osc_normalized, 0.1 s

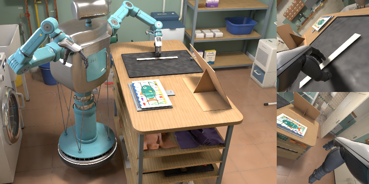R 360 -400 363, 0 0 -100, 92 38 0, 96, tips 15 -12 123, 21 106 124, 4 106 125. L 275 574 41, 0 0 -100, -69 73 0, 46, tips 15 -16 125, 24 -77 125, 6 -78 125. Base. Camera 1395 -1398 1050, -47 72 -52, 83 56 2

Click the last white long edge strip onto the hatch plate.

[0.000, 0.000, 0.000, 0.000, 0.000, 0.000, -1.00, 0.000, 0.000, 0.000, 0.000, 0.000, 0.000, 0.000, 0.000, 0.000, 0.025, -0.025, -0.003, 0.000, 0.000, 0.000, 0.03, 0.000, 0.000, 0.000, 0.000, 0.000, 0.000, 0.000, 0.000, 0.000, 0.000, 0.000, 0.000]
